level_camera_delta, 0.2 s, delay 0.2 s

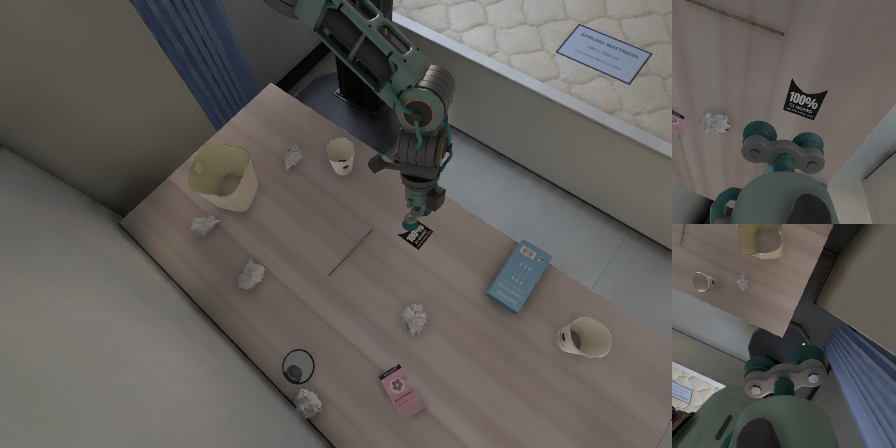R -377 339 689, 11 99 -12, -99 11 5, 40. L 97 675 283, 4 96 -29, 65 20 73, 40. Camera 780, -10 92 38, 99 10 0

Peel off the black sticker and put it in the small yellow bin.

R500500500 L498529490507500504460
